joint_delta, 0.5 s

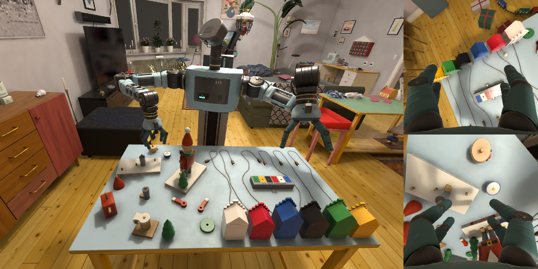R joints 84 65 -86 122 87 -84 -83, 417 -216 125, 6 8 -100, -76 65 1, 64, tips 19 -40 131, 19 40 131, -19 40 131, -19 -40 131. L joints 67 59 -34 99 -119 105 -83, 550 384 304, 46 12 -88, -20 -95 -23, 112, tips 19 66 131, 19 -66 131, -19 -66 131, -19 66 131. Torso joints 632. Base. Camera 1108 142 607, -86 -16 -49, -21 98 5

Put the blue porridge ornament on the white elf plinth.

R444449445583411495504501t500500500i500500500m500500500r500500500 B500500500
